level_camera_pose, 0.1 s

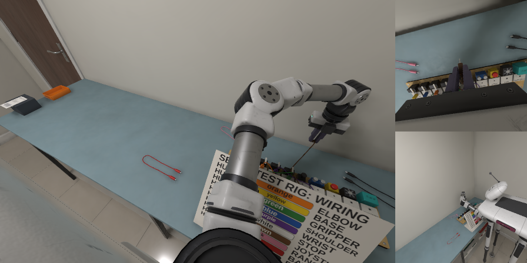R 490 482 435, 2 100 3, 90 -1 -44, 10. Base. Camera 642, 0 71 71, 100 0 0
R623621359502600503590499456010 B500500500

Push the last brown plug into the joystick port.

R620612350494599485593500462000
